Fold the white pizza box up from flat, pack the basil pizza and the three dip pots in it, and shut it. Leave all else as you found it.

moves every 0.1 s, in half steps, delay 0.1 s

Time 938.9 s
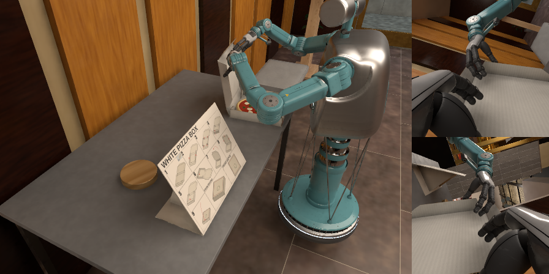C536 R542654650434572478473450418083t515497624i521594625m504594625e639666695 L526654605464572559468550420085t515506624i521407626m504405625e559651493

R541496484477478521500t506511502i500502500m500502500 L541498486530524503500i500497500m500498500
R541500484483478523500 L539502486530522507500
R541506484489482527500i500503500m500502500 L539508488527518515500i500497499m500498500
R539514482498484532500 L537514488523516523500e534552490
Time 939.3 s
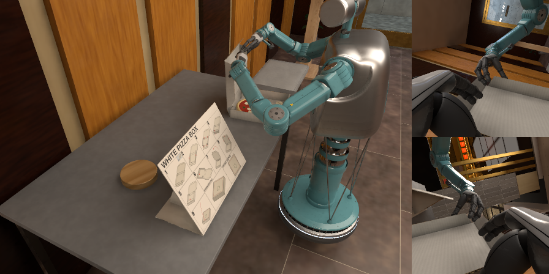C536 R551652647428557459495437422087t514494624i521596625m504596625e646675692 L535652602471557577454563437088t515506624i522403626m504404625e565662489

R537518482502486534500t507511503i500502500m500502500 L537518488521514527500t505489503i500498500m500498500e536552492
R535520482502488536500t508511503m500502500 L536520490521512529500e538556496
R535520482502488536500t508510503i500502500m500503500 L536520490521512529500t505492502i500498500m500497500e538558502
R535520482504486536500t509510502 L536520490521514529500t505492502e540558506
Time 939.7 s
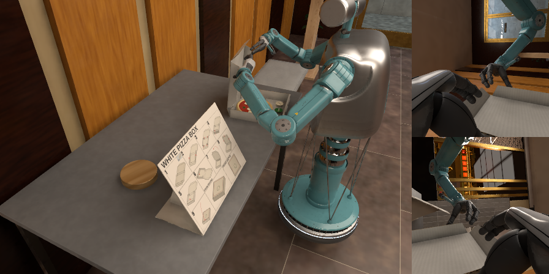C536 R558653646420541455514440421089t513494624i521598625m504598625e652682689 L541654599468541585438559448088t515505625i522401625m504402625e571668486

R535520482504486536500t509509502i500502500m500503500 L536520490521514529500t505494502i499498500m500497500e541556510
R533520484504486536500t509509502 L536520490521512529500t505494502e541552510
R533520484504486534500t509508502i500502500m500502500 L533520488522512531500t505495501i500498500m500498500e539548512
R533520482504486534500t508508502 L533518488522514531500i500499500
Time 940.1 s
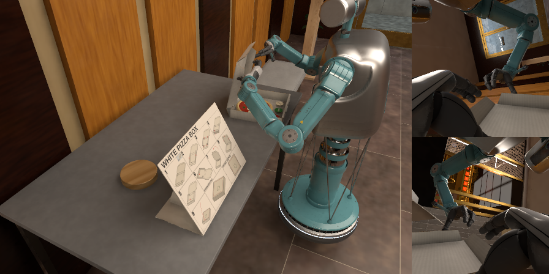C536 R566657643416519450537452421094t516493624i521601625m504601625e658691682 L549657595468519593421548462093t516507625i521399625m504399625e582681486

R535518482504486536500t507507502i500502500m500502500 L533516488521514529500t504496501i500498500m500498500
R535518484504486536500e515520475 L533516488519514529500t502495502
R535520484503484528500t506508502i500502500m500502500 L533518488515516523500t501495502i500499500m500498500
R537520486503480516500t504509502 L535518486509518516500e525526517
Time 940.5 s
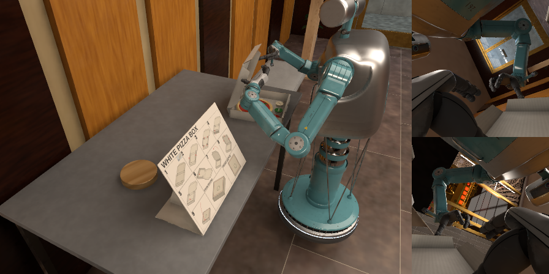C536 R574659641417500444553466422096t518489624i521603625m504603625e662695677 L556660592474500596409534475096t518511623i521397625m504397625e589687488

R539520488502478506500t504508502m500502500 L537520482504522506500t500493502i500498499m500498500e521520513
R539522488500476500500t503509502 L537520482500524502500t500493502e510508504
R541522488500474496500t503508502i500503499m500502500 L537520480496524500500t500493502i500498499m500498500e506504502
R541522488502474494500i500503499 L537520480496524498500e508510508
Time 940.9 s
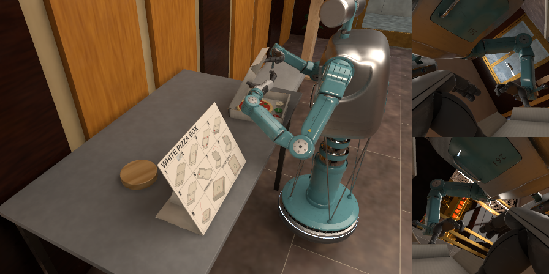C536 R583663639426497433565470430096t516488623i521603625m504605625e665695678 L564664587487498599405530488096t516512623i521396624m504395625e592690489

R540524490504474492500t504508502 L537522482494526496500e506510510
R538526490505474490500 L533524482490526496500t501493502
R536528490507472488500 L531526482486528495500
R536530490509472486500 L531528484484528495500
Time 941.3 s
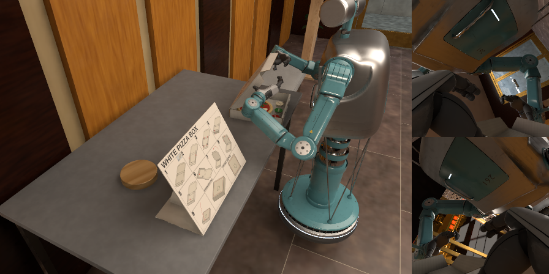C536 R591667638436503423572469438096t516489623i521606624m504606625e667694679 L571668583500503600405531499096t515512623i521395624m504394625e594690489

R528524493507476488500t504506501 L525522489488524497500
R514512493t503505501 L514512497494514498500
R504504494t502504500 L506504502
hold
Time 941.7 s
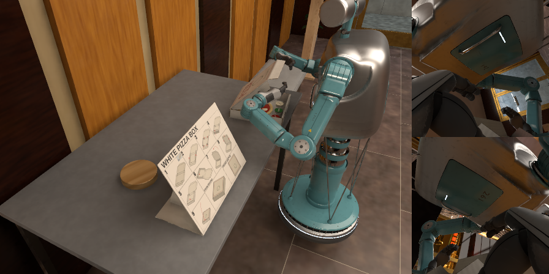C536 R597672637447512416577466446096t517488623i521606624m504606625e667692682 L576672580513512598406534509096t516513623i521395624m504394625e592688487

Rt501504500 Lt500492502
R500502494t500503501 Lt499492502
Rt501503501
Rt500504501
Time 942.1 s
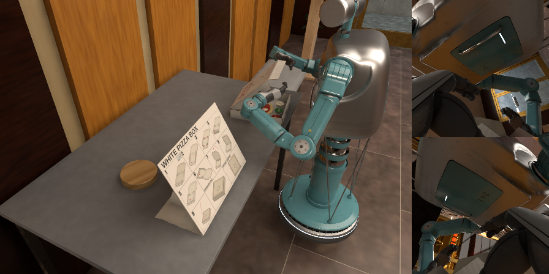C536 R597672637447512416577466446096t517488622i521606624m504606625e667692682 L576672580513512598406534509096t516512623i521395624m504394625e592688487

hold
Rt500505501
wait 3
Rt500504501
hold
hold
Lt500492501
Rt500504501 Lt500493501
hold
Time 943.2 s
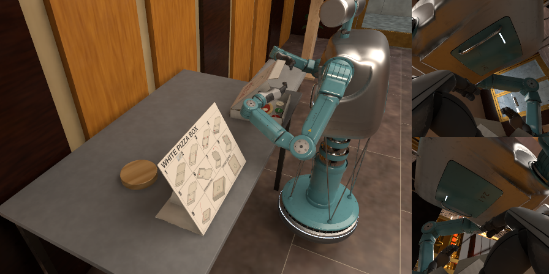C536 R597672637447512416577466446096t516489622i521606624m504606625e667692682 L576672580514512598406534509096t515512623i521395624m504394625e592688487

Lt500495500
L504500506
hold
Lt500496501
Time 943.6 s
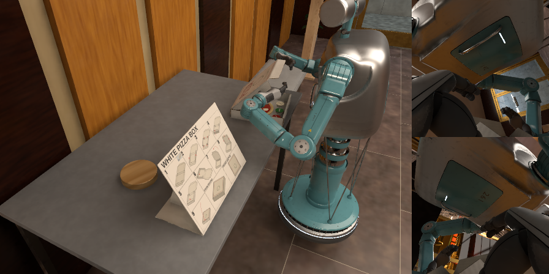C536 R597672637447512416577466446096t515489622i521606624m504606625e667692682 L576672580513512598406534509096t515511622i521395624m504394625e592688487

hold
hold
Rt502504501
hold
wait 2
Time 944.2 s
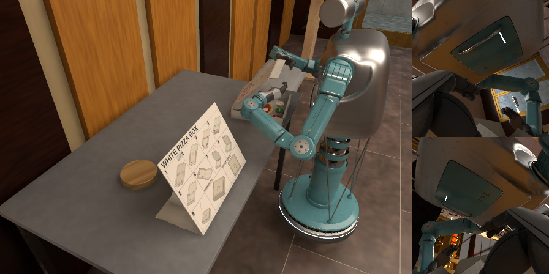C536 R597672637447512416577466446096t515489622i521606624m504606625e667692682 L576672580513512598406534509096t515511622i521395624m504394625e592688487

hold
Rt503504501 Lt501495501
hold
hold
hold
hold
hold
hold
hold
hold
hold
hold
hold
hold
hold
hold
hold
hold
hold
Lt501496501
hold
hold
hold
hold
hold
hold
hold
hold
hold
hold
hold
hold
hold
hold
hold
hold
Lt500495501
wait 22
Rt502504500
hold
hold
hold
Rt501503501
hold
hold
hold
hold
hold
hold
hold
hold
hold
hold
hold
hold
hold
hold
hold
hold
Rt501503500
hold
hold
hold
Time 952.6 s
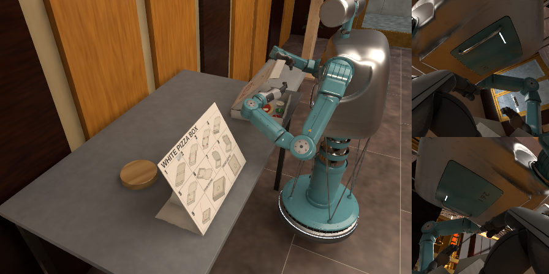C536 R597672637447512416577466446096t515489622i521606624m504606625e667692682 L576672580513512598406534509096t515511622i521395624m504394625e592688487

hold
hold
hold
hold
hold
hold
hold
Rt500503501
hold
hold
Rt501504501 Lt500495501
hold
hold
hold
hold
hold
hold
hold
hold
hold
Rt502503501
hold
hold
hold
hold
hold
hold
hold
hold
hold
hold
Lt501495501
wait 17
Rt502503500
Lt500495501
hold
hold
hold
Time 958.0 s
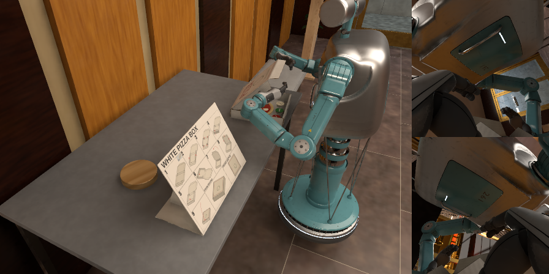C536 R597672637447512416577466446096t516489622i521606624m504606625e667692682 L576672580513512598406534509096t515511622i521395624m504394625e592688487

hold
hold
hold
hold
hold
hold
hold
Lt499495501
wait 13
R510516492506488496500 L512516499492512502500
R521532489514480493500 L520530493484520505500
R523540487518478491500 L524538491482524507500
R523540487520478491500 L524540491482524507500
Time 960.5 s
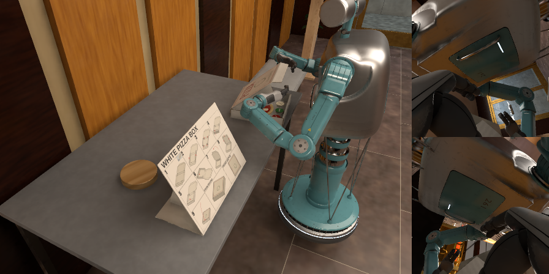C536 R601677637454521414580468450096t516489622i521606624m504606625e668691683 L579678578521521595406532514096t515511622i521395624m504394625e590687486

R521540485520482491500 L524540495480518507500
R517542481518488491500 L522540499480512505500
R515546479516494491500 L522542503482506505500e496494494
R511546479516500493500 L520546507482500507500
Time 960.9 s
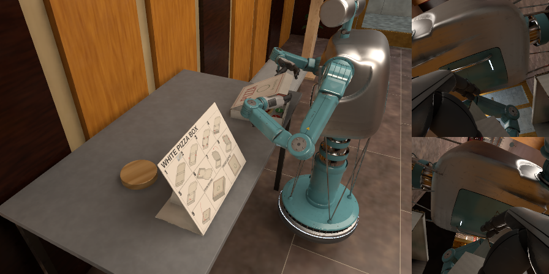C536 R606686635461536415581470450096t519489622i521606624m504606625e670690684 L584687576526536590406530515096t518511622i521395624m504394625e589685484

R509546478518504493500t497504501e518498501 L520546509482496507500t496495501
R509544482518504493500 L518544507482494507500t495495501
R512534493512502493500t495504501 L512532495486496505500t494495501
R510518507508502496500t495504501 L503518484492498502500
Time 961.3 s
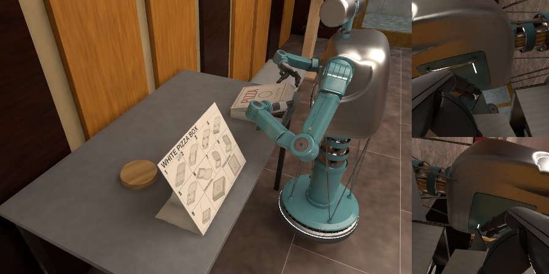C536 R608695633458548423577472442096t518489622i521606624m504606625e675689685 L586696576519548586404527506096t516511622i521395624m504394625e592683481

R505494520506506494500t496504500 L495498476496502502500t496495501
R495472524505514490500t498499501 L491482472t500496502i500503501m500503500
R481466513509520484500t500497501 L493480480502504506500t502502501i500501501m500501500
R470470497511526479500t501496501 L500486490504506510500t502502501i500503501m500503500
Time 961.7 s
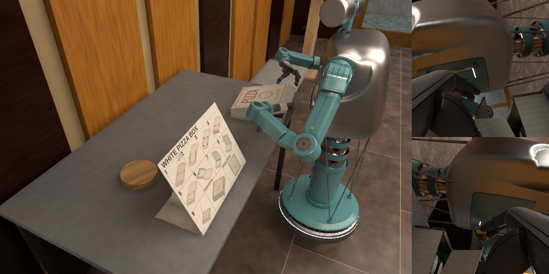C536 R607692637456553428570471435096t514491623i521606624m504606625e676687687 L585694571518550585404526506096t513506624i521396624m504395625e592681478

R465474490511528477500t501498500 L500490496503506512500t502503500i500501501m500501500
R465474488509530480500 L500490500503504512500t501500500i500502501m500502500
R463474488509530480500 L502490500505506512500
R463476488509530480500 L502492500505506512500t500498500i500503500m500503500
